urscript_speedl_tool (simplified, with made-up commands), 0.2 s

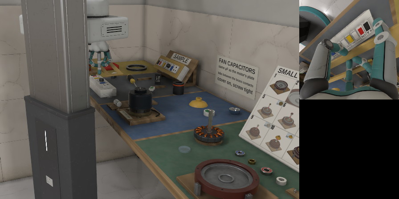R -255 421 1759, -1 100 9, 91 -3 42, 19, tips 0 -18 132, 89 -29 145, 10 15 132, -10 14 132, -97 -32 142. Base. Camera 544, 1 32 95, 100 -2 0

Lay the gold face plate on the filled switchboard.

speedl(in_tool([0.019, -0.124, 0.120, 0.40, -0.26, -0.02]), a=5)
rq_move(247)
set_thumb([0.000, 0.000, 0.000])
set_index([0.000, 0.000, 0.000])
set_middle([0.000, 0.000, 0.000])
set_ring([0.000, 0.000, 0.000])
set_little([0.000, 0.000, 0.000])
set_base([0.000, 0.000, 0.00])
